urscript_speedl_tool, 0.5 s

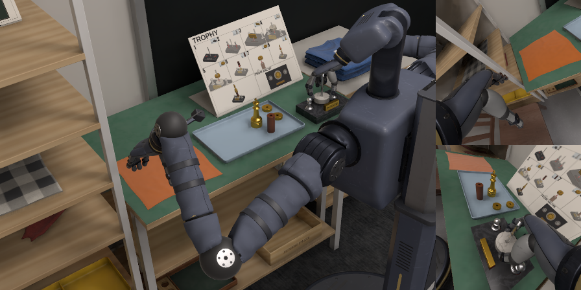R 305 1083 1751, -8 94 -33, -97 0 23, 48, tips 15 14 125, 24 76 126, 7 77 125, -10 43 56, -22 42 51. L -213 909 1139, 0 100 0, 71 0 -70, 96, tips 15 12 123, 21 -106 124, 4 -106 125, -13 -107 122, -28 -104 102. Base. Camera 1918, -4 59 81, 100 6 0

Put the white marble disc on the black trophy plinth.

speedl(in_tool([-0.004, 0.000, 0.013, 0.00, 0.00, 0.00]), a=5) # right
rq_move(162) # right
set_thumb([-0.004, -0.048, 0.008]) # right
set_index([0.002, 0.025, 0.004]) # right
set_middle([0.000, 0.024, 0.006]) # right
set_ring([0.000, 0.000, 0.000]) # right
set_little([0.000, 0.000, 0.000]) # right
speedl(in_tool([0.000, 0.000, 0.000, 0.00, 0.00, 0.00]), a=5) # left
rq_move(0) # left
set_thumb([0.000, 0.000, 0.000]) # left
set_index([0.000, 0.000, 0.000]) # left
set_middle([0.000, 0.000, 0.000]) # left
set_ring([0.000, 0.000, 0.000]) # left
set_little([0.000, 0.000, 0.000]) # left
set_base([0.000, 0.000, 0.000])
